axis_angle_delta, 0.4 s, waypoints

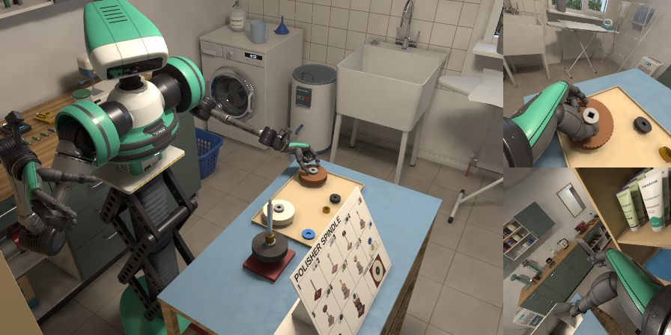R 342 -461 518, 81 49 -32, 51 -86 -3, 96, tips 15 -12 123, 21 106 124, 4 106 125, -13 107 122, -28 104 102. L 434 471 66, 70 -16 -69, -23 -97 -1, 31, tips 15 -15 125, 15 -79 126, 6 -44 74, -10 -40 66, -22 -40 59. Base. Camera 1018 -836 1076, -45 68 -58, 84 55 -2

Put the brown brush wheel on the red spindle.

right position: 0.0 0.0 0.0
left position: 0.3 0.0 -1.0; rotation: 0.71 -0.68 0.19 0.1; gripper: 3.2; thumb: 0.0 0.1 0.0; index: 0.0 0.0 0.0; middle: 0.0 0.0 -0.1; ring: 0.0 0.0 0.0; little: 0.0 0.0 -0.1
base: 0.0 0.0 0.0
